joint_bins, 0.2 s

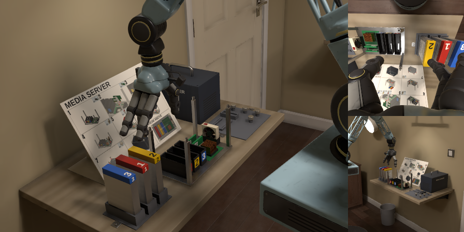R joints 8 27 21 115 -17 41 -75, 631 84 232, -1 -3 -100, -14 99 -3, 117, tips 0 -71 176, 30 125 157, 0 69 179, -30 123 159. Torso joints 570. Base. Camera -202 776 796, 66 -59 -46, -70 -71 -8

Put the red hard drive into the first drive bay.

133 131 145 127 118 131 83 196 128 128 128 128 128 128 128 128 128 128 128 128 128 128 128 128
